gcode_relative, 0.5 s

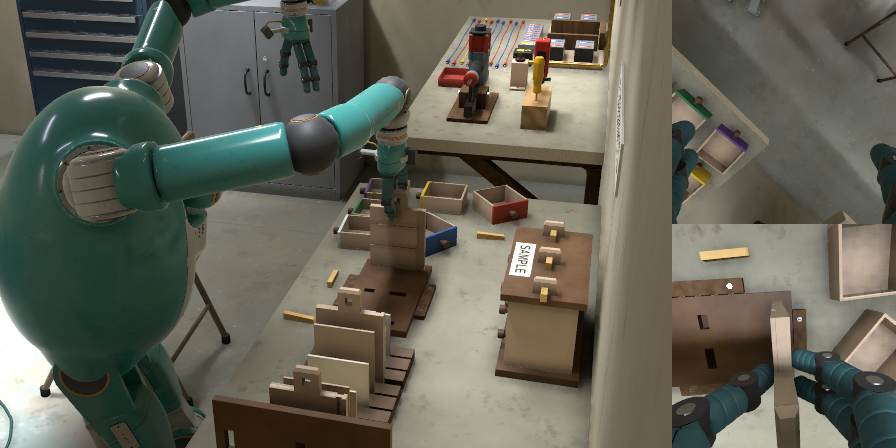R 520 31 142, 3 5 -100, 35 93 6, 9, tips 0 -14 145, 12 12 147, -12 12 147. L 352 465 284, 0 0 -100, -41 91 0, 126, tips 0 75 145, 12 -74 147, -12 -74 147. Base. Camera 312 -1540 885, 5 90 -44, 100 -7 -2

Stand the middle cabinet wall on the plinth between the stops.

T1 G91 G1 X0.0 Y0.0 Z0.0 A0.0 B0.0 C0.0 S24.6
T1 M100 (thumb) 0.0 -7.4 0.4
T1 M100 (index) 0.0 8.2 0.3
T1 M100 (middle) 0.0 7.8 0.3
